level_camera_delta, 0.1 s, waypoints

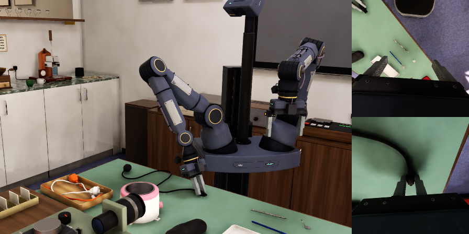R 111 640 1366, 30 91 -29, 69 0 72, 21. L 398 358 1261, 0 100 0, 99 0 16, 110. Camera 657, 0 24 97, 100 -2 0

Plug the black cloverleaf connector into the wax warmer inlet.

R490481498501502500479 L500500500500500500500
